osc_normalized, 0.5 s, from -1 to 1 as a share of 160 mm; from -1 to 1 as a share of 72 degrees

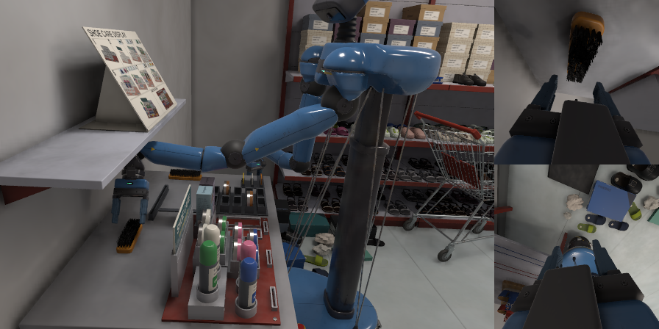R 295 -484 687, 1 0 -100, -79 -62 -1, 59. L 709 354 895, -3 57 -82, -100 -6 0, 70. Base. Camera 381 1239 1421, -2 -94 -35, -100 0 5

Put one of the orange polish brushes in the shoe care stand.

[0.000, 0.000, 0.000, 0.000, 0.000, 0.000, -0.27, 0.010, 0.009, -0.169, 0.000, 0.000, -0.007, -0.50, 0.000, 0.000, 0.000]
